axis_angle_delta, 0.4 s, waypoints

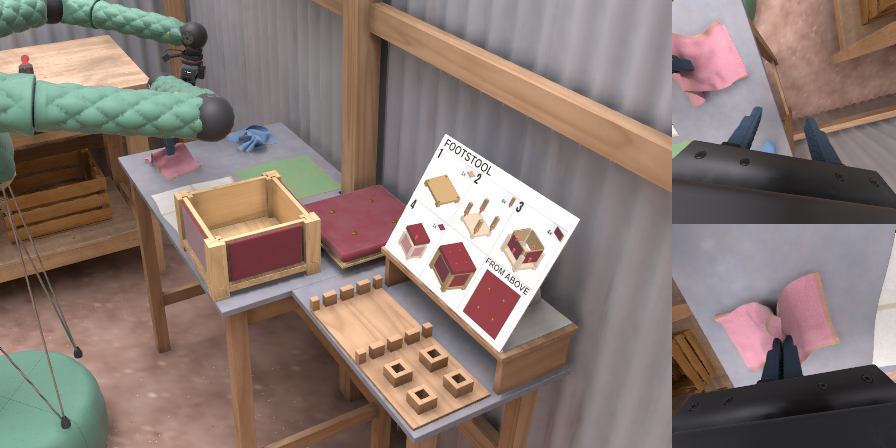R 634 143 53, 0 0 -100, 2 -100 0, 3. L 765 307 138, -17 0 -99, 50 86 -9, 60. Base. Camera 43 -1941 1103, 42 74 -53, 87 -49 1

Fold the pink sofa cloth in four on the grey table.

right position: 0.1 2.1 3.1; rotation: 1.00 0.03 -0.01 3.9; gripper: 0.4
left position: 0.0 0.0 -0.1
base: 0.0 0.0 0.0
